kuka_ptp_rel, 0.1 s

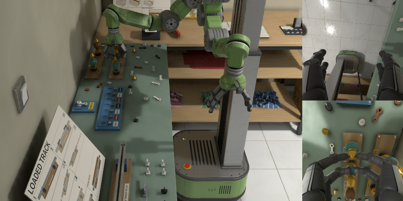R joints -16 22 12 76 125 142 137, 550 -60 100, 1 0 -100, 100 7 1, 18, tips 18 -17 131, 18 17 131, -18 11 129, -18 -11 129. L joints 94 -31 92 56 111 158 -159, 54 566 209, 0 0 -100, 100 7 0, 126, tips 18 74 147, 18 -74 147, -18 -74 147, -18 74 147. Torso joints 747. Base. Camera 348 1728 1016, 0 -83 -56, -100 0 -1

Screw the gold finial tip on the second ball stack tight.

R: PTP_REL {A1 0.03, A2 0.04, A3 -0.06, A4 0.02, A5 0.12, A6 -0.08, A7 0.33}
R: GRIP(18.9)
R: SET_thumb({thumb_x 0.0, thumb_y -1.5, thumb_z 0.0})
R: SET_index({index_x 0.0, index_y 1.1, index_z -0.1})
R: SET_middle({middle_x 0.0, middle_y 0.9, middle_z -0.3})
R: SET_ring({ring_x 0.0, ring_y -0.9, ring_z -0.2})
